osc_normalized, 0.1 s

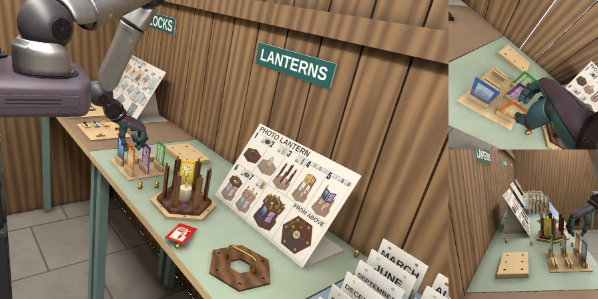R 356 244 113, 6 1 -100, 99 13 6, 26, tips 15 26 125, 24 68 125, 6 68 125, -10 41 65, -22 39 60. Base. Camera -32 -948 646, 51 78 -37, 86 -49 16

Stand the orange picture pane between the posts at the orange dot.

[-0.002, 0.002, -0.006, 0.000, 0.000, 0.000, 0.65, 0.000, 0.019, 0.000, 0.000, -0.012, 0.000, 0.000, -0.015, 0.000, 0.000, 0.000, 0.000, 0.000, 0.000, 0.000, 0.000, 0.000, 0.000]
